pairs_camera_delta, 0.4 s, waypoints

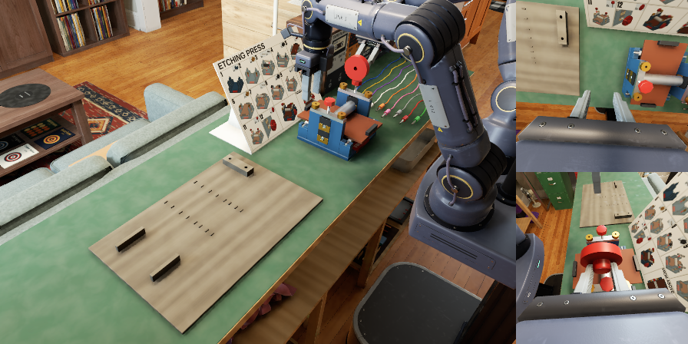R 321 -335 1256, -50 87 -4, -76 -41 50, 31. L 144 -215 1085, -1 77 64, 64 -48 59, 41. Base. Camera 773, 1 -77 -64

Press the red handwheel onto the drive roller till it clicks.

R: position x=+1 y=+0 z=+0 rotation rx=+0.0 ry=-0.1 rz=+0.1 grip=-31 | L: position x=+1 y=+0 z=+0 rotation rx=+0.0 ry=-0.1 rz=+0.1 | base forward=+0 left=-78 turn_left=-0.1
